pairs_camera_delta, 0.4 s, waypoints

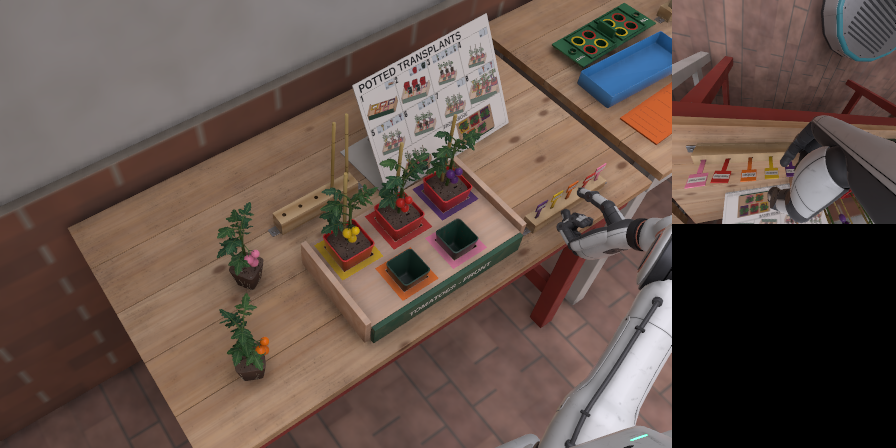R 541 -41 1547, -29 -67 69, -38 74 55, 23, tips 21 35 176, 22 98 178, 9 62 105, -14 57 94, -30 56 85. Base. Camera 2119, 0 -58 -82

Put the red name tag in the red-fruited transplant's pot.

position x=+59 y=-35 z=+56 rotation rx=+2.2 ry=-2.5 rz=+1.1 grip=-1 thumb thumb_x=+0 thumb_y=+0 thumb_z=+0 index index_x=+0 index_y=+0 index_z=+0 middle middle_x=+0 middle_y=+0 middle_z=+0 ring ring_x=+0 ring_y=+0 ring_z=+0 little little_x=+1 little_y=+0 little_z=+0 | base forward=+0 left=+0 turn_left=+0.0
